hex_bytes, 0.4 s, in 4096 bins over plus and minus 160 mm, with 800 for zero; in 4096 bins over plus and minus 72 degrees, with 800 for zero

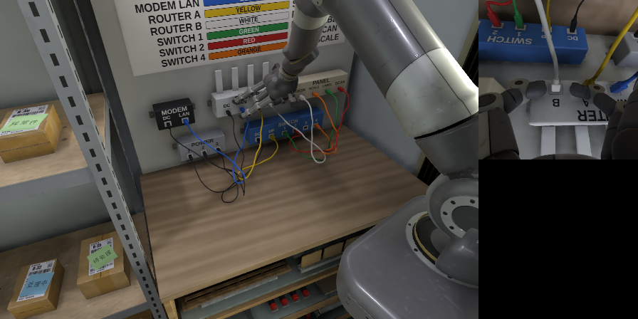R 91 483 1000, -27 82 50, -91 -5 -41, 32, tips 0 -29 158, 30 123 158, 0 27 160, -30 127 154. Base. Camera 711, -2 59 81, 100 4 0

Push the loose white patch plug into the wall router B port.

83E80F6E3800800800CAA8008008008007DC8398008008008007D7818800800800
